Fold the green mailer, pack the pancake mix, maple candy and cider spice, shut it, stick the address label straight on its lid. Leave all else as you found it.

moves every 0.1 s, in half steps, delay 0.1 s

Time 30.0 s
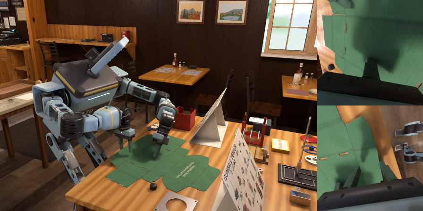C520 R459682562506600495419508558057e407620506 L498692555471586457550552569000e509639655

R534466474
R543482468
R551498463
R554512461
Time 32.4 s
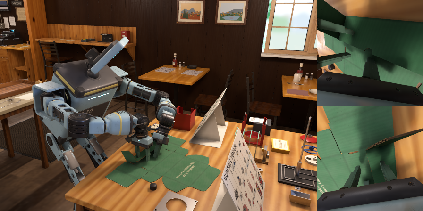C520 R483686545506600496419507558056e413622511 L498692555471585457550552569000e509639655

hold
R492496505
R481466512
R470444519e483462482
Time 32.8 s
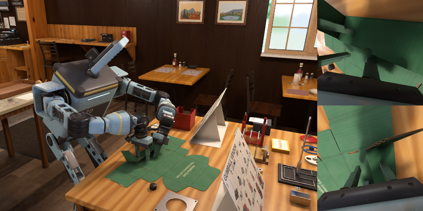C520 R483684545506600496419507558056e413622510 L498692555471585457550552569000e509639655

R465434523
R454434526 L498534503
R443442524
R421466518498500499500
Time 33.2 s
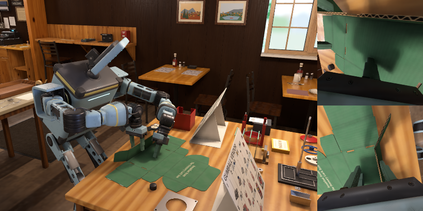C520 R475671550507600495419509558056e409614507 L498692555470585457550552569000e509639655

R404486512e446486465
R394498508500500500500e438492463
R394504508500500500500e442494469
R404516507498500499500
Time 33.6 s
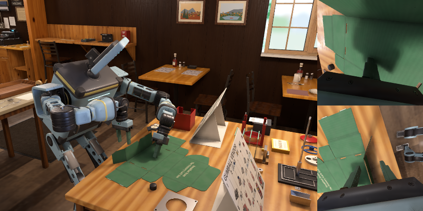C520 R455666554509599494419511558056e399611500 L498692555470585457550552569000e509639655

R420532505499500497500
R452562501499500497500
R487582494498500496500
R511576474494500491500
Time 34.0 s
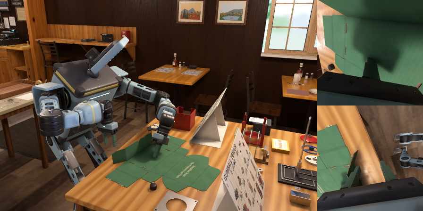C520 R439671555512599493420514558056e389615496 L498692555470585457550552569000e509639655

R523554451488500486500
R533530443485500482500
R540516445488500481500e479500492
R550508453491500488500
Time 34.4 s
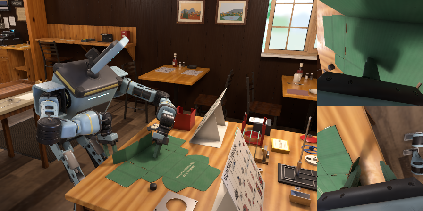C520 R442686547521596484422526556056e385622495 L498692555470585457550552569000e509639655

R556504466495500492500
R562502484499500497500
R561502500502500504500
R557500518507500511500
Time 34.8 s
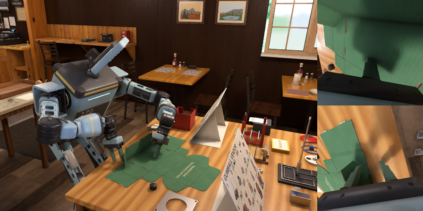C520 R453686540527594481424534555056e387621495 L498692555471585457550552569000e509639655

R551498531514500520500
R538498544518500525500
R531498556521498527468
R522496556519498526500e557500537
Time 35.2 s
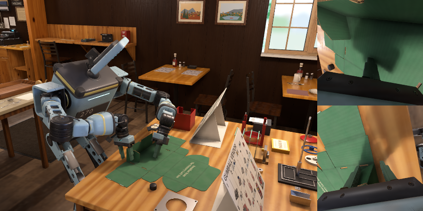C520 R463686546515598489420518558056e399621501 L498692555471586457550552569000e509639655

R519496546514500520500e547500534
R512498526507500511500e525498517
R504502509
hold
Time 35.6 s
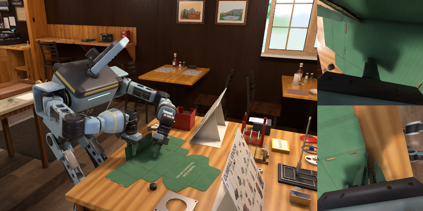C520 R467685556500600500419500558024e409622507 L498692555470585457550552569000e509639655

R501502498500500500476
hold
hold
L499532502
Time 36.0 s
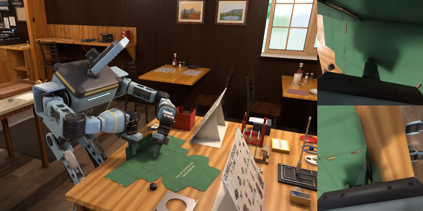C520 R468685555501600499419501558012e409621507 L498692556470585457550552569000e509639655

hold
hold
R496500500502498504540
R498496496502498504540
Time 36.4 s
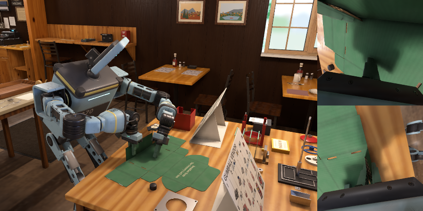C520 R468685555502600499419502559010e409621507 L498692556470585458550552569000e509639655

R502478489502500504540
R504462482502500501540
R504442479502500501540
R501430475502500501540
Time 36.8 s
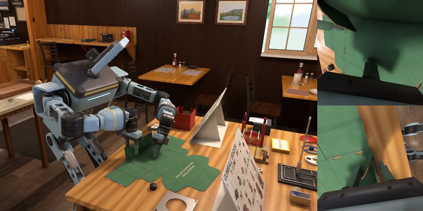C520 R468679553501600500419501558050e408619506 L498692556470586458550552569000e509639655

R502426471500504500539
R504432463499514502477
R515454441501536503500e485472491
R527482421502556501500e485486491
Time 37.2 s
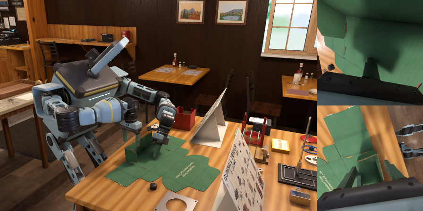C520 R468663546500600500424500565072e405612504 L498692556470586458550552569000e509639655

R534502425502568501500e493500496
R537508438503572499500e503500502
R539514447504572500500
R542512446504570500500
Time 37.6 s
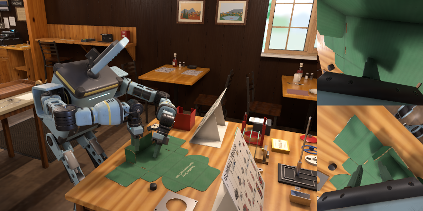C520 R475662531500600502465498594044e403610503 L498692556470586458550552569000e509639655

R542512446503570499500 L499534502
R542512446503570499500
R540516445504572500500e516502512
R539522447504570500500
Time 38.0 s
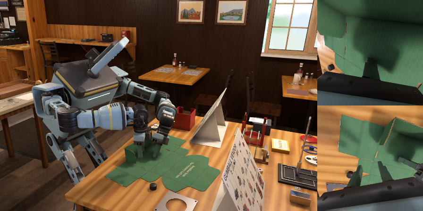C520 R483664520502600505518494598044e406613505 L498692556470586458550552569000e509639655

R535536451503560499500
R526558457502548501500
R513574471500528500500
R505576484500510500500
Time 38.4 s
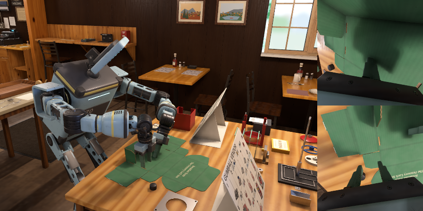C520 R489674510504600507557492582044e410616508 L498692556470585458550552569000e509639655

R500550493
hold
hold
hold
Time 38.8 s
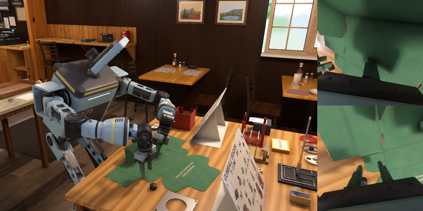C520 R489682509504600507558492581044e410622508 L498692556470586458550552569000e509639655

hold
hold
R505504496
R505506496
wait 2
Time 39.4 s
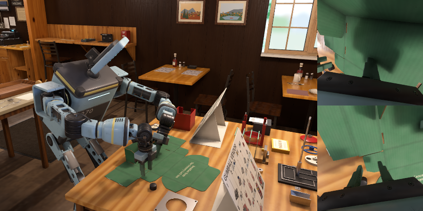C520 R489682509504600506558492581044e411622509 L498692556470585458550552569000e509639655

hold
R500528496
R500550493
R500548496
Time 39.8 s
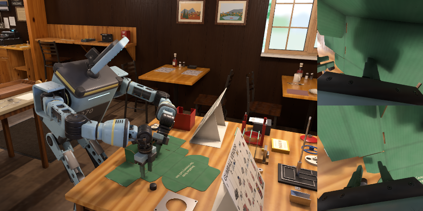C520 R489686508504600506558492581044e411623509 L498692556470585457550552569000e509639655

R504530500
R511514509e508500507
R516508517e508496510
R515508518
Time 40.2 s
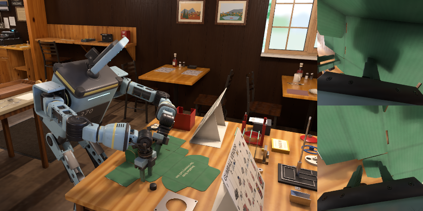C520 R490690509504600505558493581045e411626510 L498692556470586458550552569000e509639655

hold
R508500510
R508492510
R508484510
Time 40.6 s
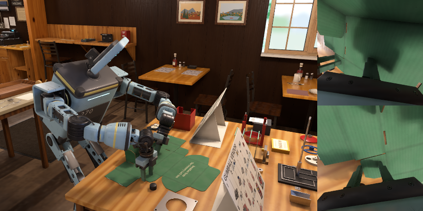C520 R490690510503600505558494581046e413625510 L498692556470586458550552569000e509639655

R510480511
R512476514
R515472518
R517472522
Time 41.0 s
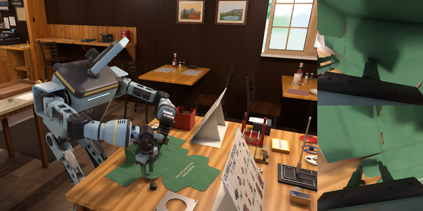C520 R490686510503600505558494581046e413623510 L498692556470586458550552569000e509639655

R518478520
R503506502
R490538482
R487552478
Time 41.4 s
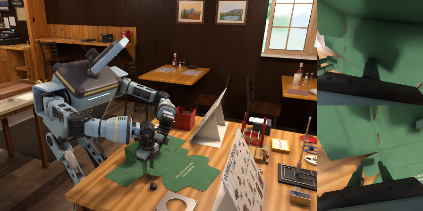C520 R491683511504600505558494581045e413621511 L498692556470585457550552569000e509639655

R494542487e491514495
R505524503
R513508513
R512494512
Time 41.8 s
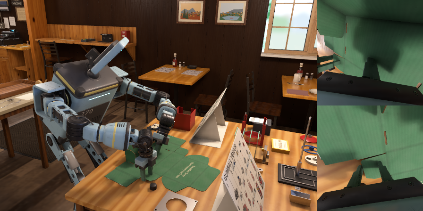C520 R490689509504600506558492581044e412625510 L498692556470585457550552569000e509639655

R510482511
R514472516
R518466520
R523464528
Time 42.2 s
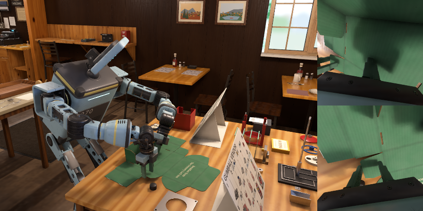C520 R491686510504600505558493581046e413623510 L498692556470586458550552569000e509639655

R525468532
R529476537
R530484539
R534496544
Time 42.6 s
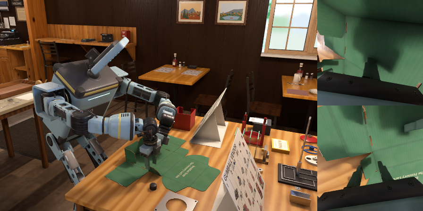C520 R495677517504600506558493581044e416620513 L498692556470586458550552569000e509639655

R536506545501500498500
R537516546e531502538
R537524543
R530534539
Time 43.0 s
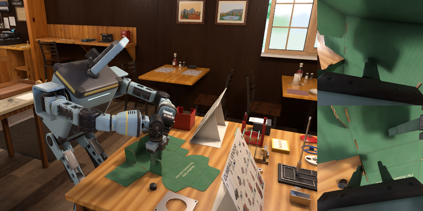C520 R503679527504600506558492581044e423620520 L498692556470585457550552569000e509639655

R525544532
R518544520
R511540509
R505526503
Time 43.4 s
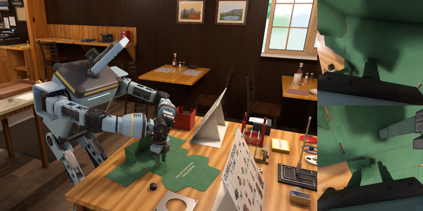C520 R507686533504600506558492581044e428624528 L498692556470585457550552569000e509639655

hold
hold
R496482488 L496506502507500500500
R488452477 L495478509508500498500
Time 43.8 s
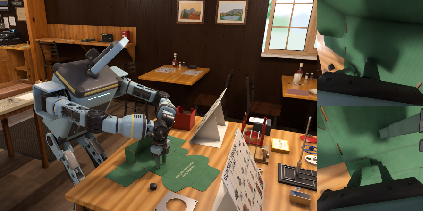C520 R507688534504600506558493581044e429625529 L498692556470586458550552569000e509639655

R486428473 L502446527505510491500
R483422485500500500460e485454475 L511418547502522485500
R478424501499500502460e482452475 L515414560501528482500e520442540
R470434515499500502460e475458471 L513422564501532482540
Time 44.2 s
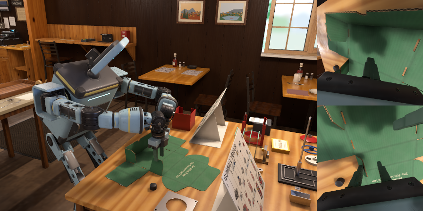C520 R504673529505600506558492581033e425618523 L499679563473589464561545565000e511633658

R453464539498500503500 L498442569504544479540
R436492562494500506500 L480464572506554475540
R429516571494500506500 L466488571508556475540
R433526567494500506500 L463498569508558475530
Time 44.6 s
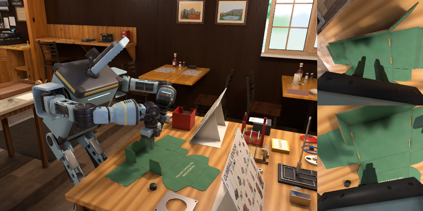C520 R493666540502600502558497581000e419612516 L498668577478594474586531541033e514623668

R453552546e492516490 L459504567508558475500
R475572525498500503500e499528497 L460504565507558476500
R491584511e502540501 L462504563507558476500e500482519
R497582505e502542504 L462504563508556475500
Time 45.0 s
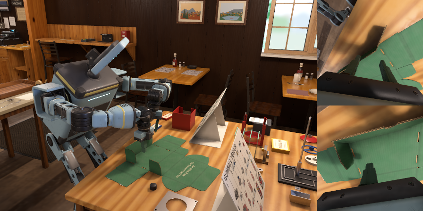C520 R484679548500600500558500581000e416616513 L489669592488598486599513501056e515621673

R500560500e500530504 L462502563508556475500
R500540500e501522503 L462504563508556475500
R502528501e499514502 L464502563507556476500
R499532502 L465504558509552477500
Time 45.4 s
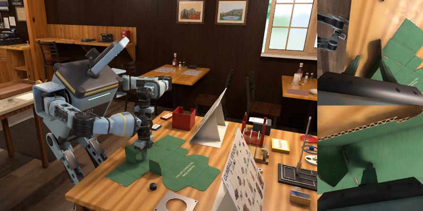C520 R484690548500600500558500581000e417622514 L481669606503600493591495460056e515616677

R503504499500500500510 L510498483499486506500
R500502500500500500505
hold
hold
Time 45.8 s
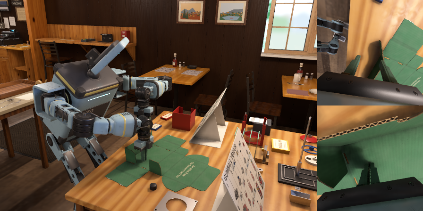C520 R485690548500600500558500581000e417623514 L481669606503600494591495460056e515617678

hold
R501502498
R501508498
R500514500
R500518500
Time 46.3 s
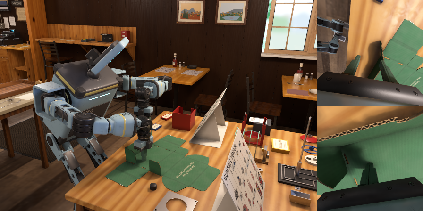C520 R484690548500600500558500581000e417623514 L481669606503600493592495460056e515617678

R500524500
R500526500
hold
R500528500
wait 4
L488506528500522488500
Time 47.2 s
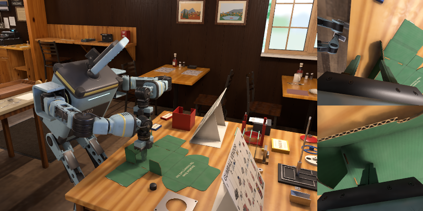C520 R484690548500600500558500581000e417623514 L481669606503600493592495460056e515617678

L478520552501540479500
L486552538500530484500
L503582511498512492500e498538511
L527584498494502491500
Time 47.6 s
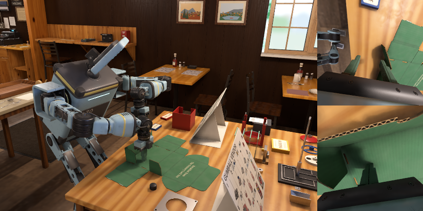C520 R484690548500600499558500581000e417623514 L477674613511599492582486444056e515619681

L547566496491500488500
L562540491489500484500
L569518483488500481500
L566506472489498484500
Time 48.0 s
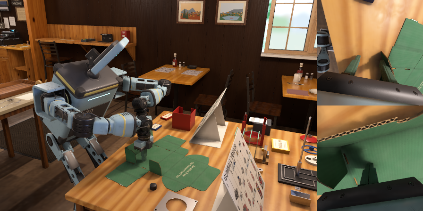C520 R484690548500600499558500581000e417623514 L485688612520597485579475444056e514626686

L555504463492498490500
L542502451e504494470
L526500441502500501500
L507498439507500511500
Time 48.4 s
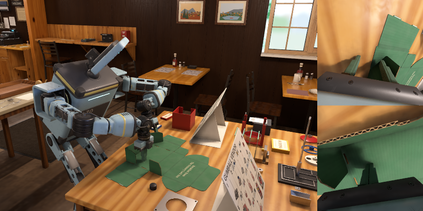C520 R484690548500600499558500581000e417623514 L496689606528594480577466446056e514626685

L489498442514500520500
L471496447518500528500
L457496451519502530468
L453496458517502527500
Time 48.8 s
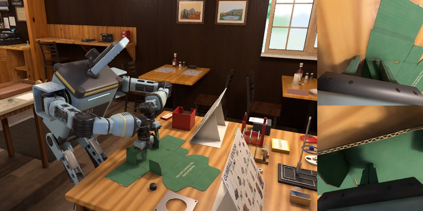C520 R484690548500600499558500581000e417623514 L495689593515598489581481444056e514626670

L460496466515502521460
L477498479509500512464
hold
hold
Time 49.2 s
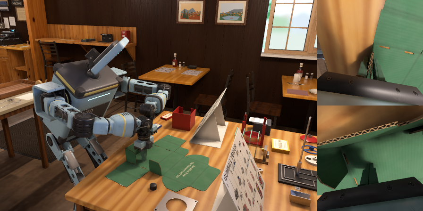C520 R484690548500600500558500581000e417623514 L487687586501600499582499443011e512627658

hold
hold
L498500499501502503540
L503496499501502503540
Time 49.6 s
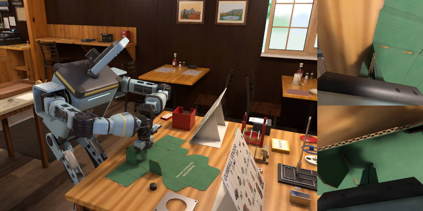C520 R484690548500600499558500581000e417623514 L487687585501600499582499443010e512627658

L511480502501502503540e502482504
L520460503502500501540
L522442506500500500540
L521430508500500500536
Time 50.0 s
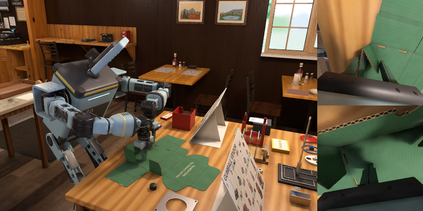C520 R484690548500600499558500581000e417623514 L489681586500600500582500443063e513623659

L526426511500496500500
L536430510500488500460
L560454509501464503500e503472518
L582482503501442503500e502484515
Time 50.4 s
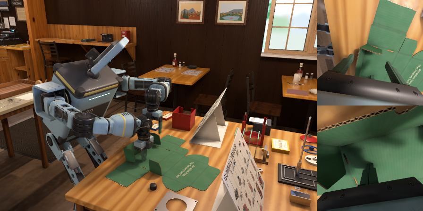C520 R484690548500600499558500581000e417623514 L496665588501600499586499449085e514616663

L583500494500432504500e501498510
L570508484500430504500e499504497
L564512480500428504500e498506492
L564512480498428503500e498506487
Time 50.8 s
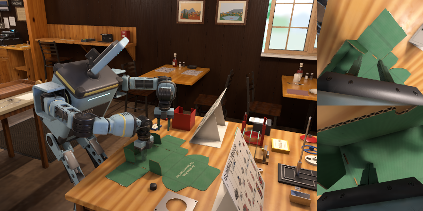C520 R484690548500600499558500581000e417623514 L512665587498600499600502498044e514614664

L565510481498430503500e498504485
L564514480499430506500e496506484
L565514478497430505500
L564520480498430503500
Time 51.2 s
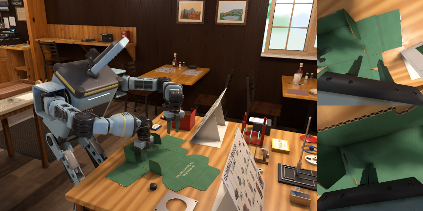C520 R484690548500600499558500581000e417623514 L526667582496600496587506549044e513615661

L558538486500438504500
L548556490500452504500
L533574496499472502500
L518576501
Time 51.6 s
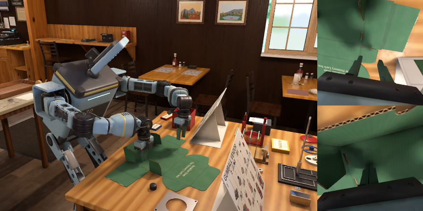C520 R484690548500600500558500581000e417623514 L537676580495600494559508580044e512620656

L508550502
hold
hold
hold
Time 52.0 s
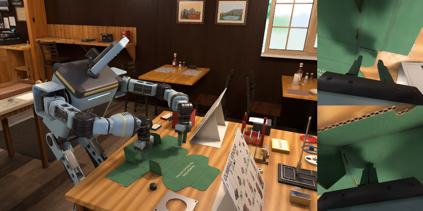C520 R484690548500600499558500581000e417623514 L538684581495600493558508581044e512625655

hold
L503504499500498500500
L505510499e501496498
L508524498
L511532497
L510536499502500501500
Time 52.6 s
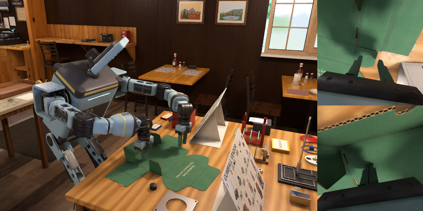C520 R484690548500600499558500581000e417623514 L538685581496600493557508582044e512625655

L508532498
L505526496
L498518492
L492510483
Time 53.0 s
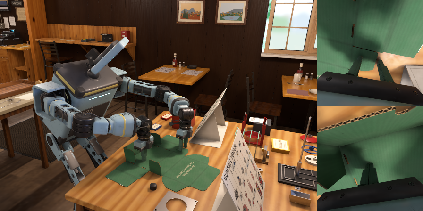C520 R484690548500600499558500581000e417623514 L540692580495600494557508582044e511628653

L487510478
hold
L495506490
L493498489
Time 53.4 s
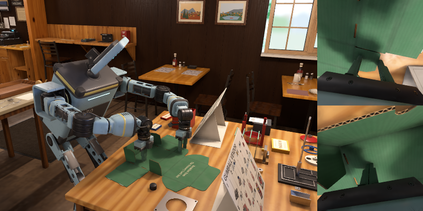C520 R484690548500600499558501581000e417623514 L539693579497600495557506582046e510628651

L493490489
L491482488
L490478485
L488474481
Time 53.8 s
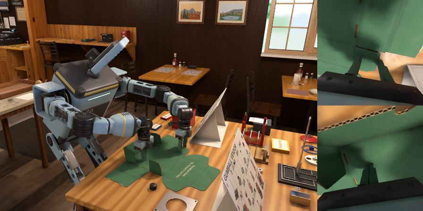C520 R484690548500600499558501581000e417623514 L539691579497600495557506582046e510627652

L486470477
L483470473
L490492485
L506526509e504504516
